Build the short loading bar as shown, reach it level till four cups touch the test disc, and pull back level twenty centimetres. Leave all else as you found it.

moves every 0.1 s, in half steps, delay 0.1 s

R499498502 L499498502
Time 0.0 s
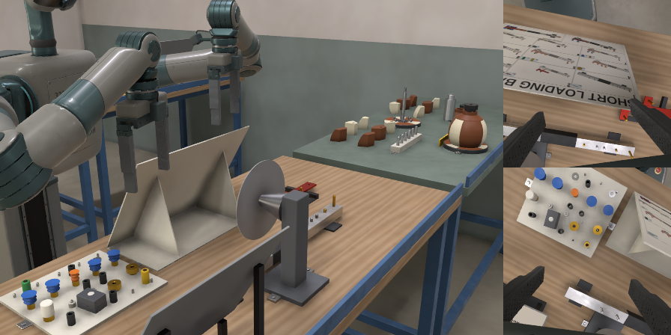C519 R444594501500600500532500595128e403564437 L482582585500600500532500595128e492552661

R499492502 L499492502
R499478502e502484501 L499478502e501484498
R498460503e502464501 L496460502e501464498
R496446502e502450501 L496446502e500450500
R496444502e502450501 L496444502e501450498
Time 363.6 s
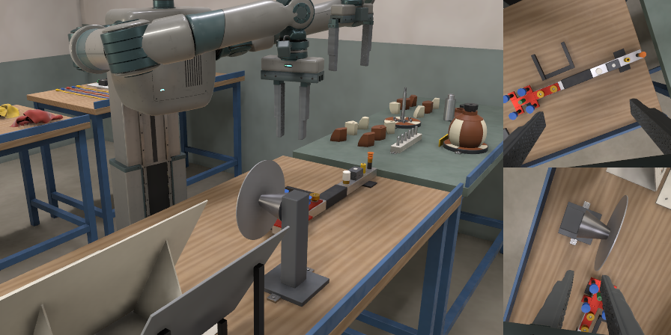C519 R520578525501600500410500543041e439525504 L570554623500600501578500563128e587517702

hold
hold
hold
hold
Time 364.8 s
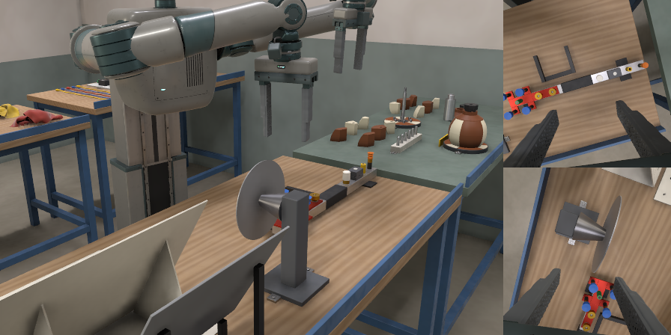C519 R517578523504600505412501547087e432527501 L569558628495600504569501573075e587519704

R376502445540536470500 L462560587517422530500
R379504444538536469500 L462562584513422532500
R386508445534536468500 L464564578509422534500
R395510446531534468500 L465572564505422534500
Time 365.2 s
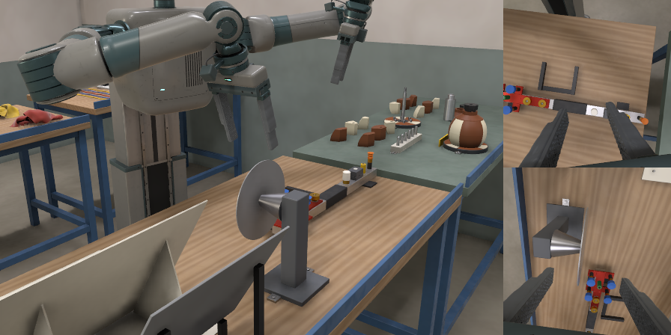C519 R497578514524594524424503565100e399537493 L563569642476597507530501596058e582527719

R400514447528532469500 L467580548501422536500
R402518447526530469500 L470592523498422533500
R404520448524530468500 L474604501493426532500
R408520449521530468500 L480612473491432528500
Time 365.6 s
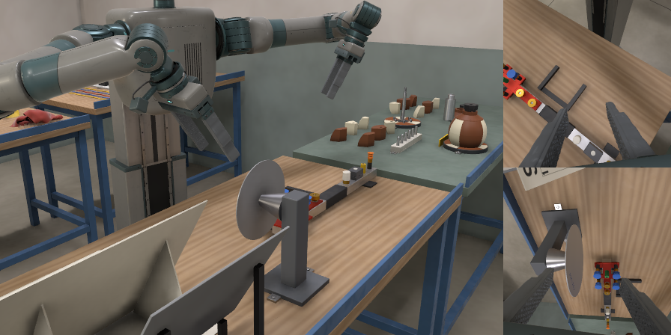C519 R480580505546582532439503579100e367546496 L558583651456589492483500599058e571535739

R418520453519528472500 L486614449490442523500e475516526
R436516462514520478500e405502543 L491612428491452516500
R458512473508514486500e440498530 L495608416490462513500
R479504484503508492500 L499604409490468510500
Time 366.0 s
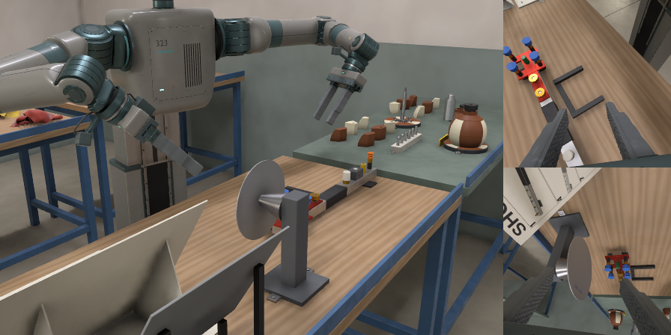C519 R465584496565569532453503588100e343550505 L555602644449581470448499586058e566538745

L501604408490470507500
L500602407490470507500
L500600407490470507500
L499592412491472506500e550518420
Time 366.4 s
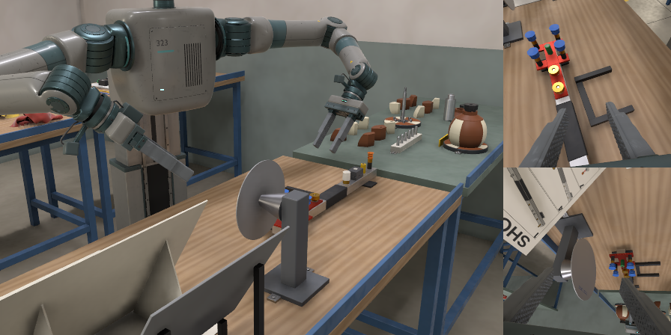C519 R463585494568566531457503590100e339549507 L555621628451576457433499574058e573540736

L499584422490476503500
L500562440492482501500
L498542459494486501500
L500520477
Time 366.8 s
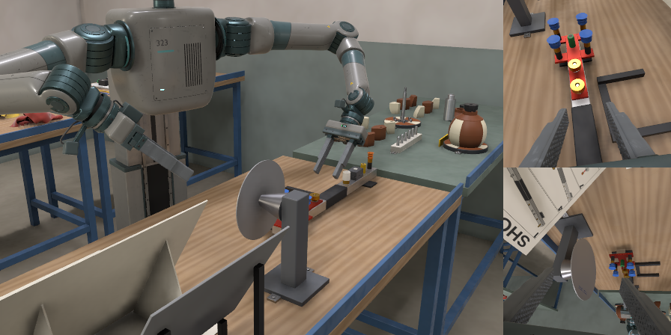C519 R463585494568566531457503590100e339549507 L555636615455572447423499564058e580543724

hold
hold
hold
hold
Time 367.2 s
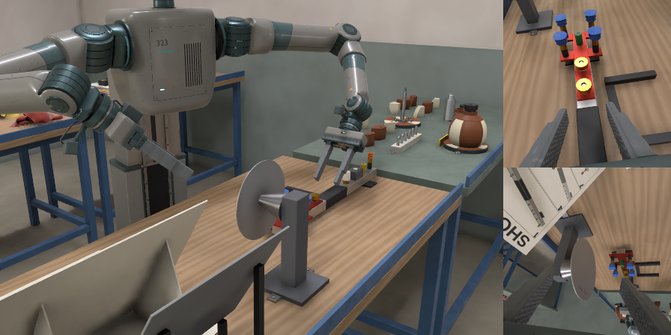C519 R463585494568566531457503590100e339549507 L555638612457571444421500561058e581544721

hold
hold
R499500504 L500500500
hold
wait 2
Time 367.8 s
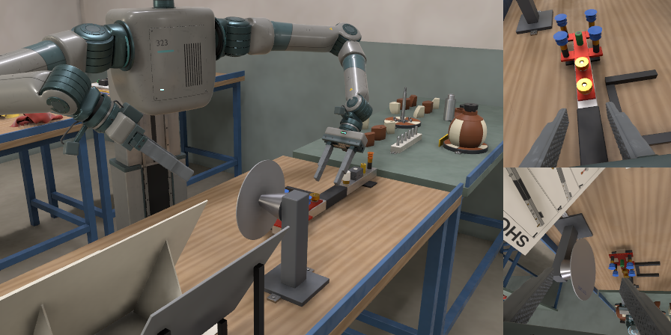C519 R463585495568566531457503590100e339549507 L555639612457571444421500561058e581544721

L497512500
L497526498
L494544495
L493554492
L494552495
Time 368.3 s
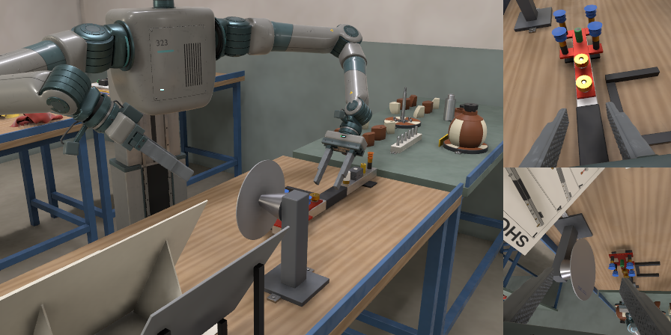C519 R463585495568566531457503590100e339549507 L555642611457571444421500561058e582546718

L495544496
L494536498
L495534496
L495530496
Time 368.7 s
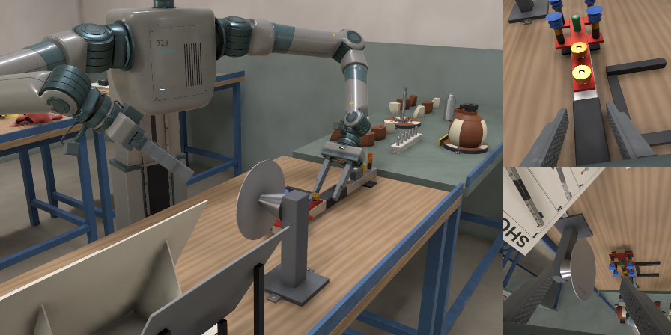C519 R463585494568566531457503590100e339549507 L554651610457571444421500561058e584550714

L497526498
L498516499
hold
hold
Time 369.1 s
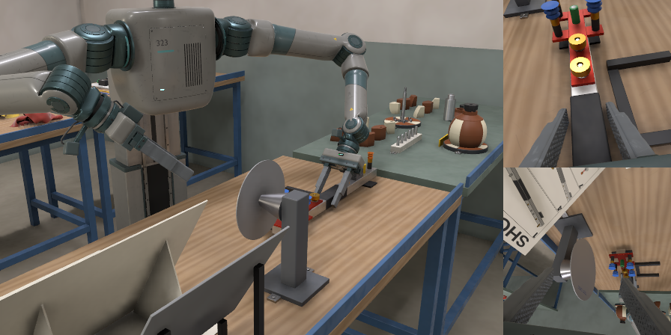C519 R463585494568566531457503590100e339549507 L554656609457571444421500561058e584553712

hold
L497498500500500500460
L497498500500500500460
L499498502500500500460
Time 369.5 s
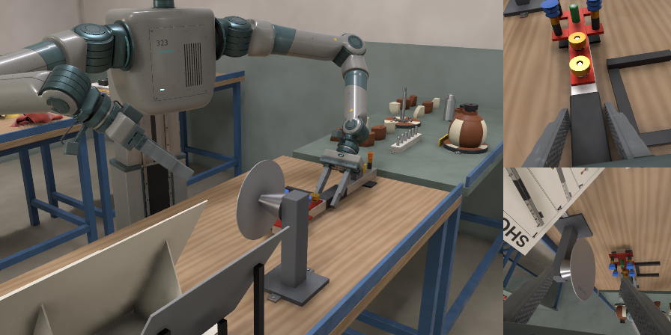C519 R463585495568566531457503590100e339549507 L554656609457571444421500561042e584553711

L499498502500500500490
R499498502 L499498502500500500490
L499498502500500500490
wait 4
L500496500504500505500
L500492500509500512500e508494479
L501488498516500519500e512492471
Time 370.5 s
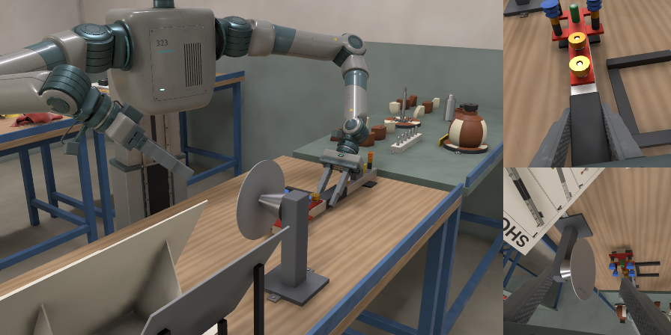C519 R463585495568566531457503590100e339549507 L554656609457571444421500561043e584553712

L504486498519500524500
L504486498519500524500
L504486498519500524500
L504486498519500524500
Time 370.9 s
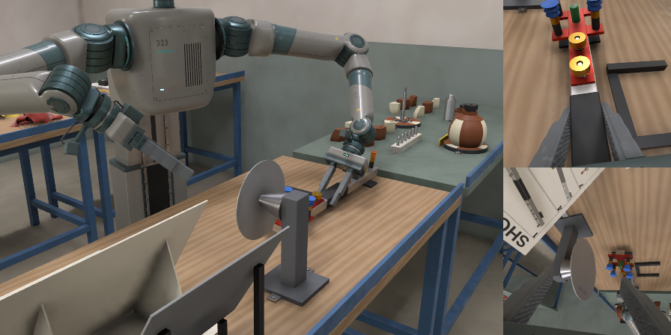C519 R463585494568566531457503590100e339549507 L554654609449570450421485560043e586552707

L505486496521500526500
L505486496521500526500
L505486496521500526500
L506486495521500526500
